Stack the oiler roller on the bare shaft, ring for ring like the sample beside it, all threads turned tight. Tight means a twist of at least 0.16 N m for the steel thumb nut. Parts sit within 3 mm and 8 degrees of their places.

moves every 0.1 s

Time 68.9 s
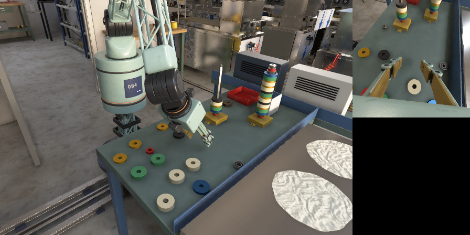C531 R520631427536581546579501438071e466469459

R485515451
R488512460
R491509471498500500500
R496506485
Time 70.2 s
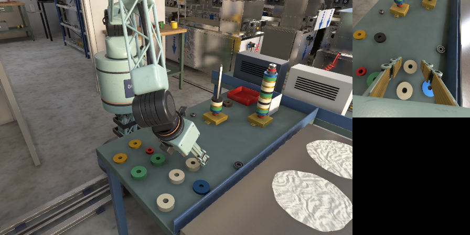C531 R515640411535582545579500438071e461483450

R500517500
R500510500
hold
R500501500
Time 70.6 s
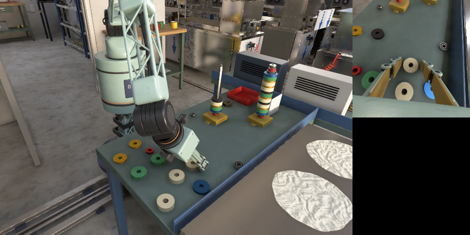C531 R515644411536582545579500438071e462487448

R500500500500500500475
hold
hold
hold
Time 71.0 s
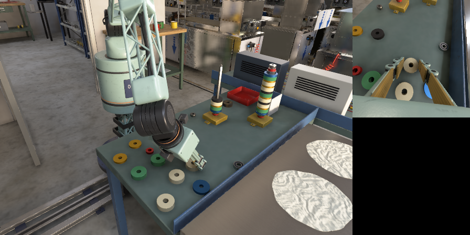C531 R515644411536582545579500438054e462487448

hold
hold
hold
R500500500500500500490
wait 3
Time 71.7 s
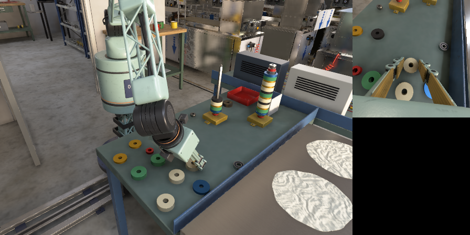C531 R515644411536582545579500438054e462487448

hold
hold
R501486502
R503470507
R507459519
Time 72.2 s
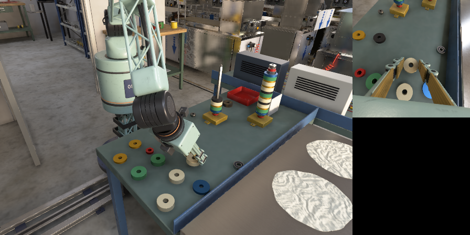C531 R516637413536582545578499438054e461483450

R511460531500500501500
R515462538
R515462541
R516463541
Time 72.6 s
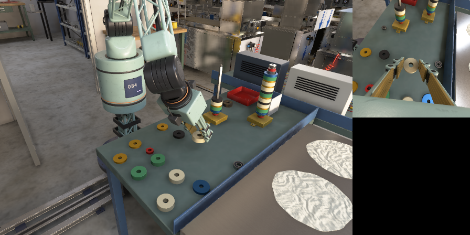C531 R522621428536583543578499437054e464464462

R516462541
R516462541
R515463540
R515463540
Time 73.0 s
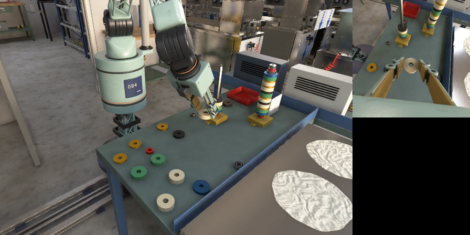C531 R528606445536583543578499437054e467448477

R516463541
R516463541
R516463541
R516462541
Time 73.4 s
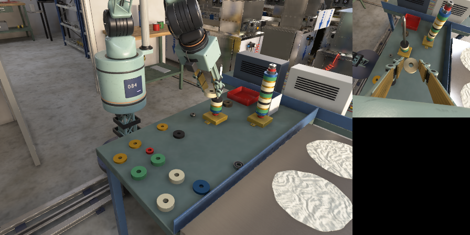C531 R534591461535583543578499438054e468434492

R516462541
R516462541
R516463540
R516467540
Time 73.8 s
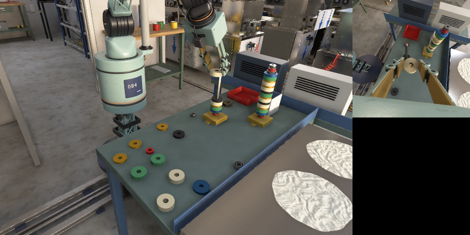C531 R541575478535583543578499438054e467422509

R515472539
R514483536
R513493533
R512503528
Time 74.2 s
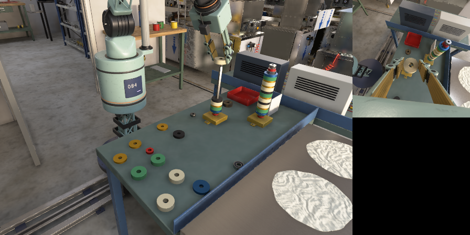C531 R546570492535583544578500438054e467415521

R509506522
R505505513
R502502506
hold
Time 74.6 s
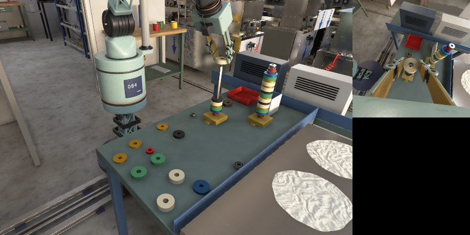C531 R548571497536582545578500438054e469415523

hold
hold
R500507500
R501514501
R501519501
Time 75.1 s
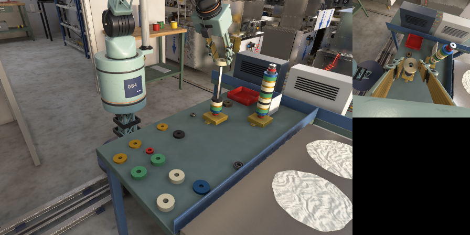C531 R548574497535582545579500438054e470416521

R500520500
R500526500
R500536500
R500547500
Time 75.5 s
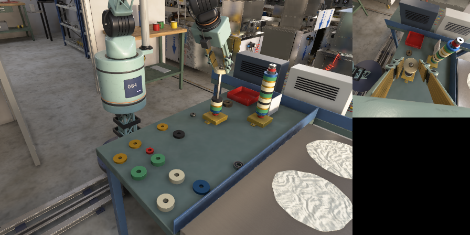C531 R548585497535582546579500438054e475422515

R500553500
R500555500
R500552500
R499542500
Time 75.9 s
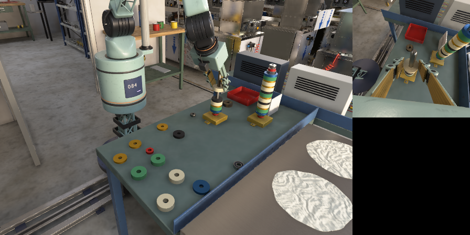C531 R548607497536581546579500438054e484434503

R499530500
R500516500
R500506500499500501515
hold
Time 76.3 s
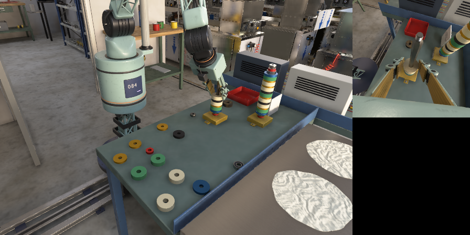C531 R548615497536582545579500438054e488439498

R500501500
hold
hold
hold
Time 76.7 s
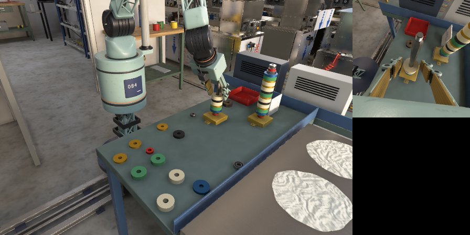C531 R548615497535582545579500438069e488439499

R492496489
R482492478
R468492471500503499500
R459497474500506500500
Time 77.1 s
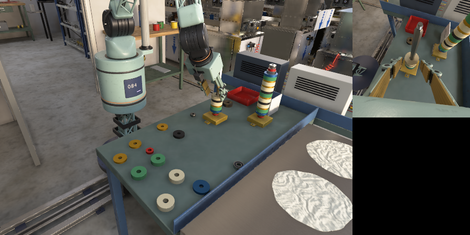C531 R541613490536582544578500437069e482438496

R452503480500509500500
R450507485500511500500
R448510489500512501500
R448511490500512501500
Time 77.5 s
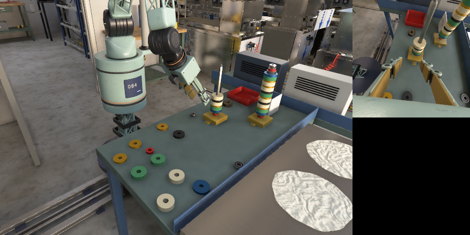C531 R521615483544581539567499426069e466436489

R448511490500512502500
R448513490500512502500
R450517491500510502500
R452522491500508502500
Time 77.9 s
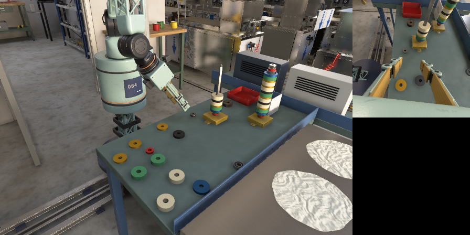C531 R500621479550581531554499416069e450438481

R458529491500505502500
R465534493
R475531495
R484522497500500502500
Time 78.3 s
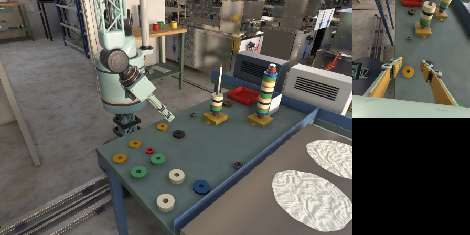C531 R485633476552581529549500413069e439448469

R491512499
R496506499499500502500
hold
hold
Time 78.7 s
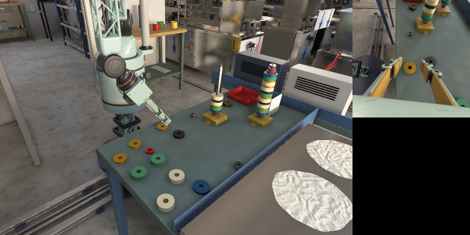C531 R483636476551581528549500413069e438450466

hold
R500510500
R499519500
R499522500
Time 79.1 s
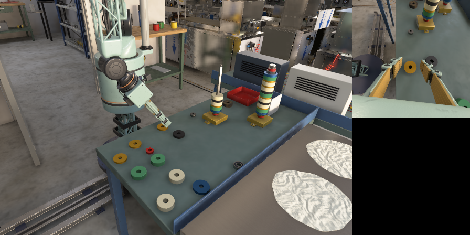C531 R483640476550582528549500413069e438453464

R499516500
R500510500
hold
R500501501
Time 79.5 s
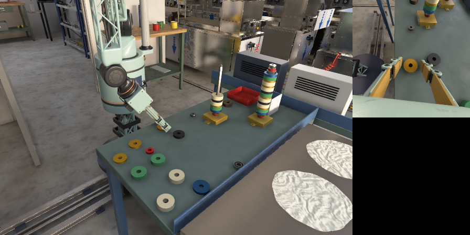C531 R483645476550582529549500413069e439458460

R500500500500500501474
hold
R500500500500500500500
hold
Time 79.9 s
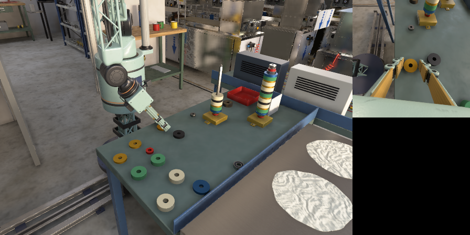C531 R483645476550582529549500413051e439458461

hold
hold
hold
hold
R501486501
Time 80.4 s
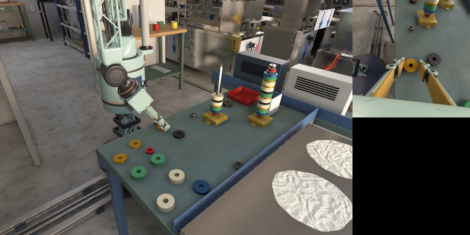C531 R483645476550582528549500413051e439458460

R505471502500499500500
R514459505500497500500
R525457508500494500500
R531457510501493500500
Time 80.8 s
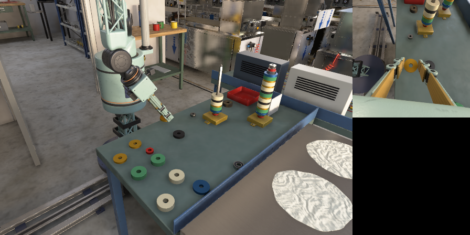C531 R488630477548582530552500415051e443444472

R533457511501493499500
R533458511501493499500
R533458511501493498500
R534457510501493498500
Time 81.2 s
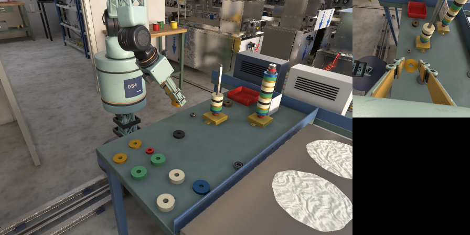C531 R501613482544583534561500421051e452431489

R533458511501493498500
R533458511501493498500
R533458511501494498500
R533458510501494498500
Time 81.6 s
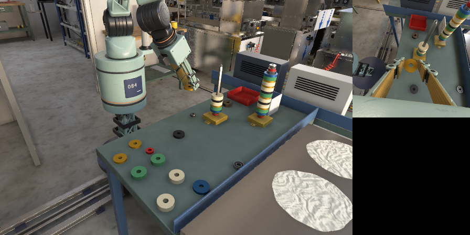C531 R515595486540583538568500427051e457421505

R533458511501493498500
R533458511501493498500
R533459511502494498500
R533463511502494498500
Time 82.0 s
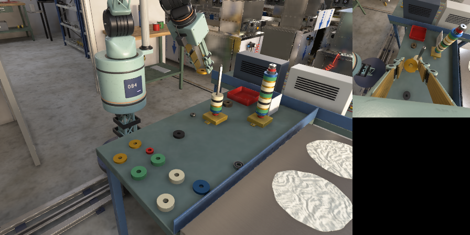C531 R529578491536583542575501434051e461415518

R533468510501495498500
R533481510501496498500
R531493510
R528504508
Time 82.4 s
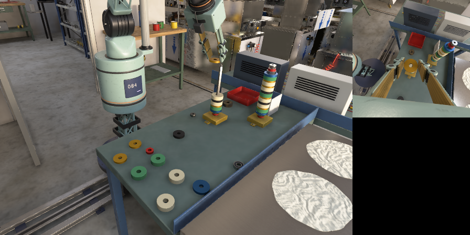C531 R542569495534583545579501439051e466414524

R521506506501500498500
R513505504
R505503501
R501500500
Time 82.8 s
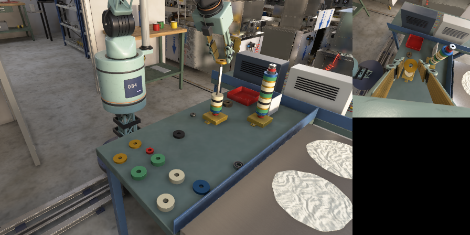C531 R548571497535582546579500439051e470415523

hold
hold
hold
R500506500
R500512500
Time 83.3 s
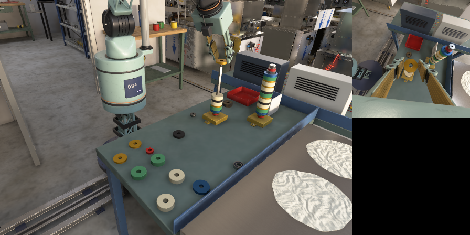C531 R548572497535582545579500439051e470416522

R500516500
R499517500500500501500
R500522500
R500530500
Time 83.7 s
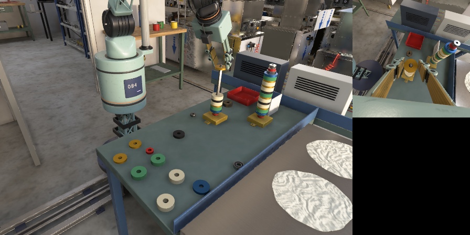C531 R548579497535582546579500439051e473419518

R500540500
R500547500
R500551500
R499549500
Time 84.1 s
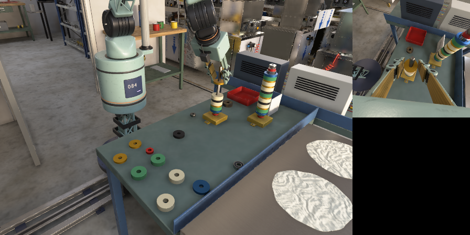C531 R548598497534582546580501439051e481429508

R500539500
R500527500
R500514500
R499506500499501500514
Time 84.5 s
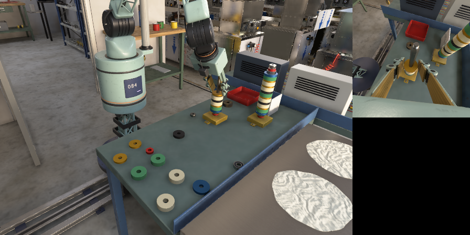C531 R548610497535582546579501439051e486436501

hold
hold
hold
hold
